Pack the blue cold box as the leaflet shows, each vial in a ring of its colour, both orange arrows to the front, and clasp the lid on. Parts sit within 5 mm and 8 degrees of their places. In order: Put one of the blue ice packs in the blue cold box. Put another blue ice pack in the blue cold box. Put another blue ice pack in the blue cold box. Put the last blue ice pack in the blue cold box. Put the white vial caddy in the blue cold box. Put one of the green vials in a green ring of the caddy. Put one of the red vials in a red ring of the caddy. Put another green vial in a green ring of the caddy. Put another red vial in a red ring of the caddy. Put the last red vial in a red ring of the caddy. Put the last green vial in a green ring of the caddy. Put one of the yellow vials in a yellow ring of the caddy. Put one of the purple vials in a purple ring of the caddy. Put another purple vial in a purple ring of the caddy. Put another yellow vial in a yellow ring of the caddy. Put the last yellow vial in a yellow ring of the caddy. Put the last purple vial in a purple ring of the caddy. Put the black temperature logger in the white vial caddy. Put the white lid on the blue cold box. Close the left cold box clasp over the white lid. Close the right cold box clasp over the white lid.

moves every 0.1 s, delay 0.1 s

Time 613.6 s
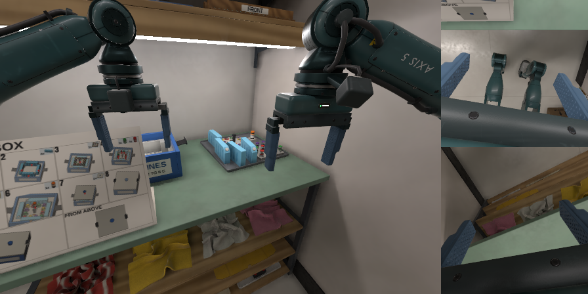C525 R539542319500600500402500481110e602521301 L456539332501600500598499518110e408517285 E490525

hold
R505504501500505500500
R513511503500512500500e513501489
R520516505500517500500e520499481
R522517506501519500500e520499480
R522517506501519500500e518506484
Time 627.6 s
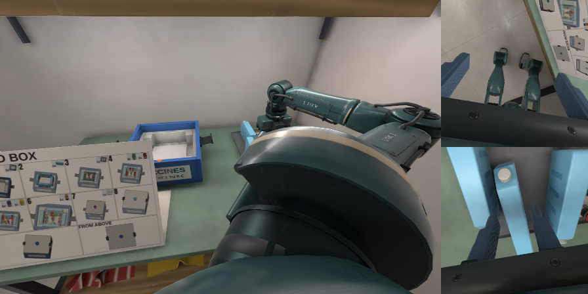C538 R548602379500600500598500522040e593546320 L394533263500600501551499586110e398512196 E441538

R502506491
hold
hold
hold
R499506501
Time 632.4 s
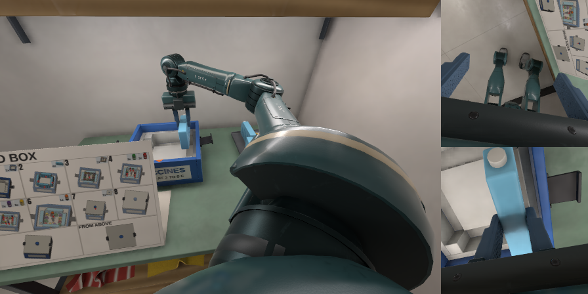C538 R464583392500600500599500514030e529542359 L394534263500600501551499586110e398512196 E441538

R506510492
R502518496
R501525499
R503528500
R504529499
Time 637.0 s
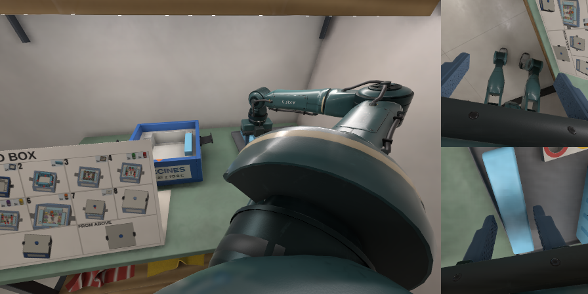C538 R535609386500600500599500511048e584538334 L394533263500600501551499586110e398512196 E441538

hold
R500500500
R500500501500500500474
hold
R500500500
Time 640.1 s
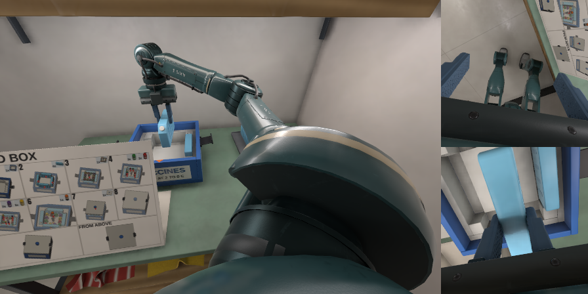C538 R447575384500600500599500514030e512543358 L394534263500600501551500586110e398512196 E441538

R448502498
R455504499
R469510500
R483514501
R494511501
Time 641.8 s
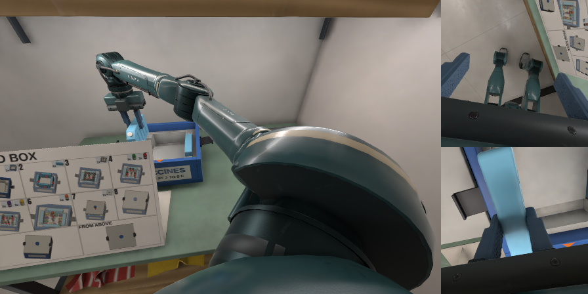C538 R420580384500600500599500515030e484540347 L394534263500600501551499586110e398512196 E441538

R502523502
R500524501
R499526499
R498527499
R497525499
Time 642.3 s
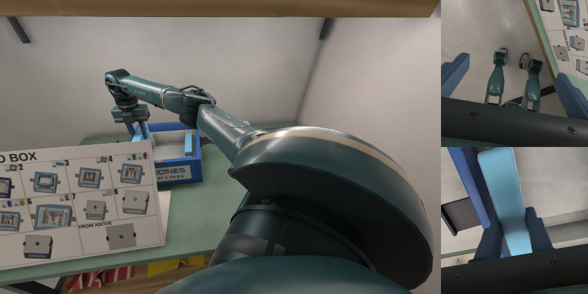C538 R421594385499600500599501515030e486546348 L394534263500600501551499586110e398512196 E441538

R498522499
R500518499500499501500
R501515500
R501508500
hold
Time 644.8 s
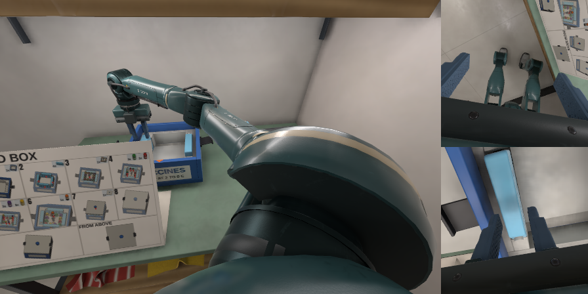C538 R425590387498600501599501516043e493546352 L394534263500600501551499586110e398512196 E441538

R547501524503500500500
R550503525503500500500
R551503526503500500500
R551503526503500501500
R551503525503500500500
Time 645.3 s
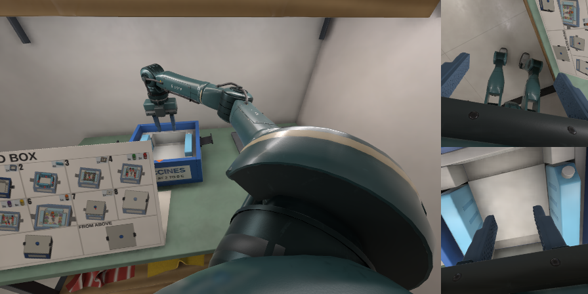C538 R447591398498600506599501516048e512548358 L394534263500600501551499586110e398512196 E441538

R551503525503499500500
R551503525503499500500
R551503526503500500500
R551504525503500500500
R551504525503500500500
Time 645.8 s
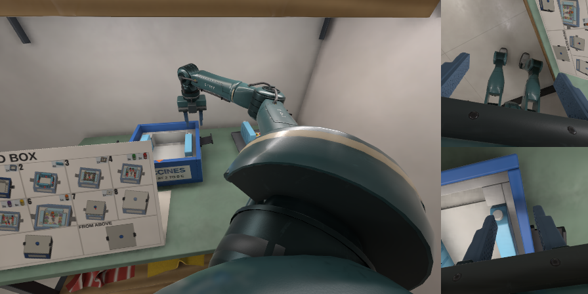C538 R474592411497599512599501517048e533547359 L394534263500600501551499586110e398512196 E441538

R552503525503500500500
R551503525503500500500
R551503525503500500500
R551503525503500500500
R551503525503500500500
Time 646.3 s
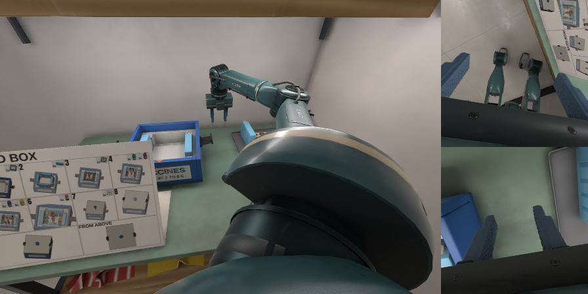C538 R500594425497598517599500517048e547546356 L394534263500600501551499586110e398512196 E441538

R551504524503500500500
R550504524503499500500
R544503521503500500500
R534502516502500500500
R521501510502500500500
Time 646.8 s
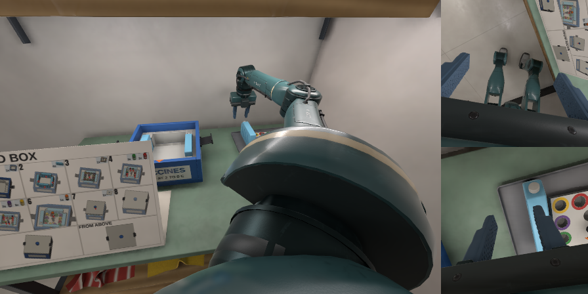C538 R526596437496597522598500517048e553545355 L394534263500600501551499586110e398512196 E441538

R509500505
R502500501
hold
hold
hold
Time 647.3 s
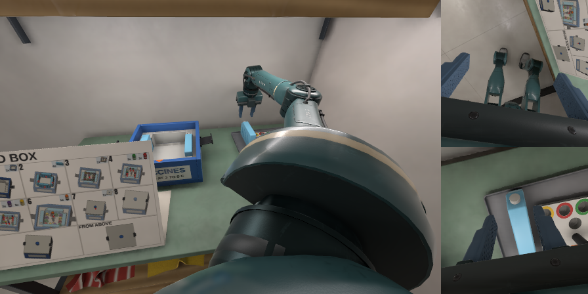C538 R532596440496597524598500517048e553545355 L394534263500600501551499586110e398512196 E441538

hold
R500501501
hold
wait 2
R502505489500499500500
R505510479
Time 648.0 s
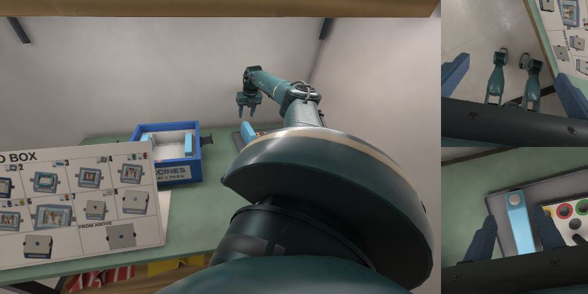C538 R532597440496597524599500517048e552545355 L394534263500600501551499586110e398512196 E441538

R508517474500499500500
R506521475500499500500
R503524483
R502523493
R501515499
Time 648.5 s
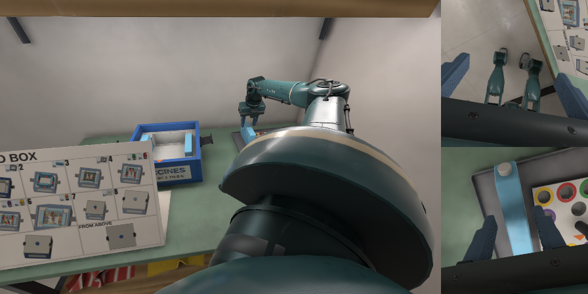C538 R534606429496597524598499519048e565541349 L394534263500600501551499586110e398512196 E441538

hold
hold
hold
R500500500500500500474
hold
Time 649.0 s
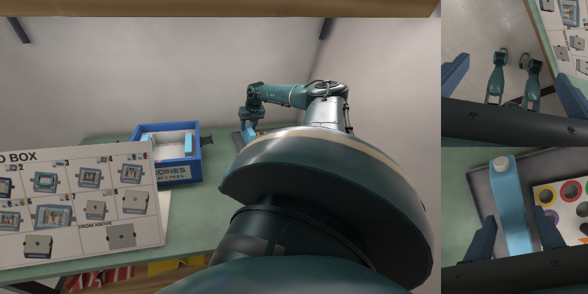C538 R534609429496597524598500519046e565541349 L394534263500600501551499586110e398512196 E441538

hold
hold
hold
R500500500
R499493500
R498480500
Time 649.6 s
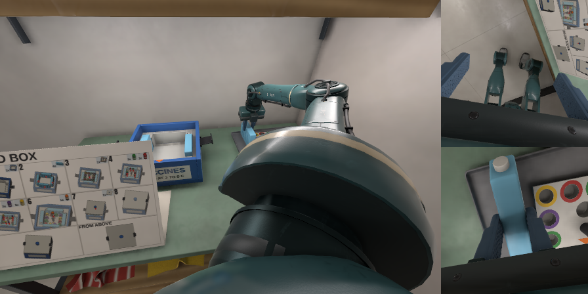C538 R534609429496597524598500519030e565541349 L394534263500600501551499586110e398512196 E441538

R492467499500497500500
R483462497500491500500
R473465496500486500500
R466470495500483501500
R463473494500481501500
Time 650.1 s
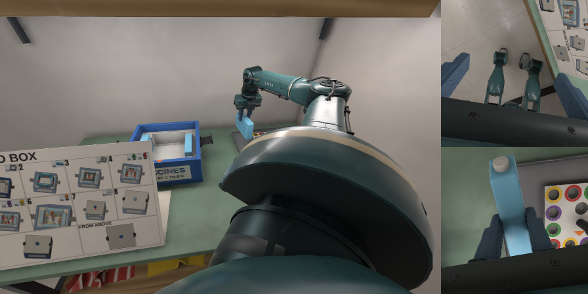C538 R526594428493597523594499533030e565541349 L394534263500600501551500586110e398512196 E441538

R462473493500480500500
R461473493500481500500
R461474493500481500500
R461478493500481500500
R460482492500481501500
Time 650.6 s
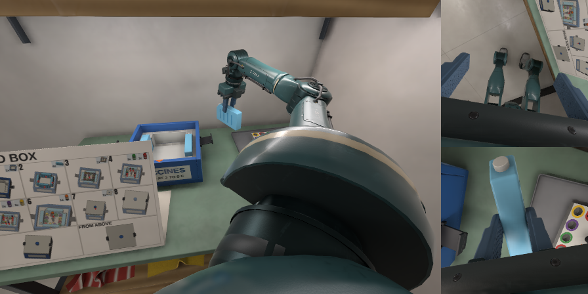C538 R506580424485597519577499564030e557543353 L394534263500600501551500586110e398512196 E441538

R458487492499481501500
R456492491499481500500
R455496491500480500500
R455498491500480500500
R455499491500481500500
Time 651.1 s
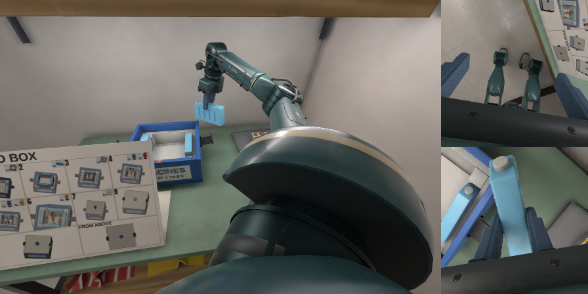C538 R484575419479597512550500587030e542545358 L394534263500600501551500586110e398512196 E441538

R454500490500481501500
R455500490500481501500
R456499490500481500500
R455499491500481500500
R454499490500481500500
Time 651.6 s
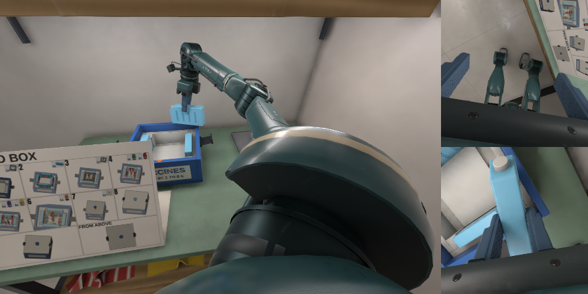C538 R460576414476597504517500599030e523546359 L394534263500600501551500586110e398512196 E441538

R456501490500481500500
R459502491500480500500
R468507493500484500500
R480514495500492500500
R491514498500497500500
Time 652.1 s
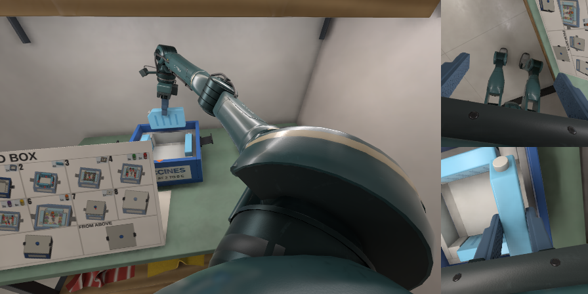C538 R440578410476597496485500599030e499541354 L394534263500600501551499586110e398512196 E441538

R497507499
hold
hold
R501499500
R501505502500501501500
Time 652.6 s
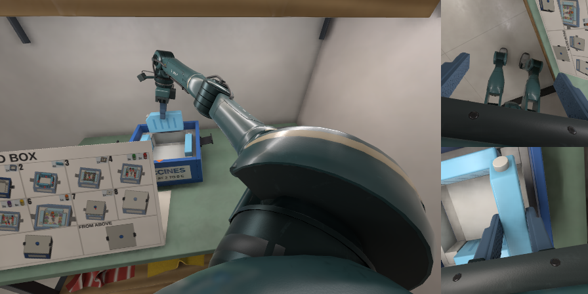C538 R438581410476597496484500599030e496542353 L394534263500600501551499586110e398512196 E441538

R502515503
R502524504499501501500
R501528503
R500530502
R500530502
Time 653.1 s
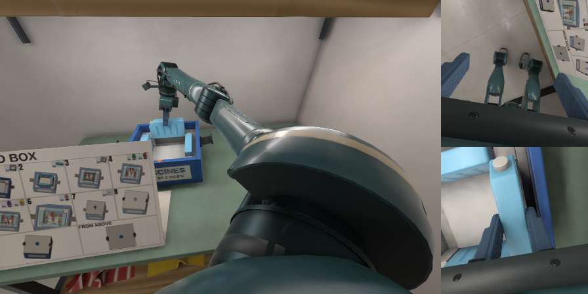C538 R439592412475597495485501599030e496545353 L394534263500600501551499586110e398512196 E441538

R501527502
R501523500
R500515500
R500507500
R500501500
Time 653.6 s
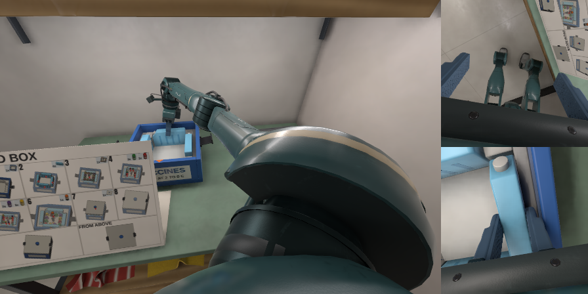C538 R439603412475597496485501599030e494551352 L394534263500600501551499586110e398512196 E441538

hold
hold
hold
R500502500500500500515
R500502500500500500504
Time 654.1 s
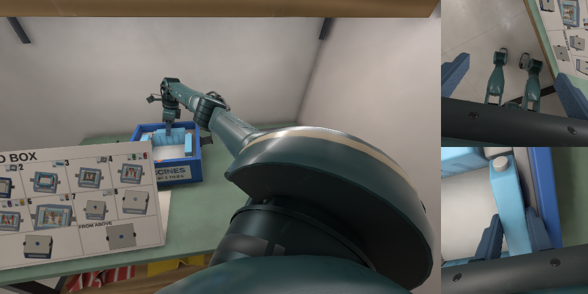C538 R439603412475597496485500599030e494551352 L394534263500600501551499586110e398512196 E441538

hold
hold
R500494501
R500481501
R502469501
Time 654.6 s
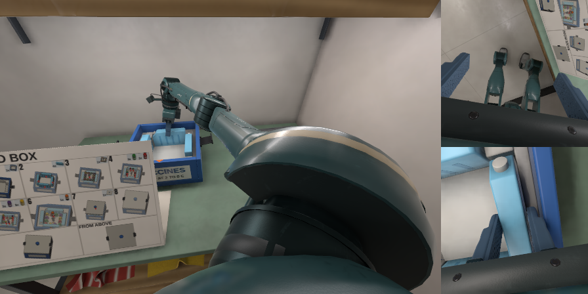C538 R439602412475597495485501599032e495551352 L394534263500600501551499586110e398512196 E441538

R507463500500501500500
R516470499500505500514
R527483498500511499500
R538494496500516498500
R545499494500518497500
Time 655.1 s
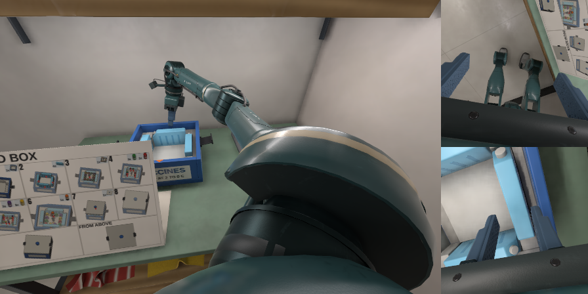C538 R447589411476597498496501600046e507549357 L394534263500600501551499586110e398512196 E441538

R548500493500518497500
R549501493500518497500
R549502493499519497500
R550502493499519497500
R549502493499518498500
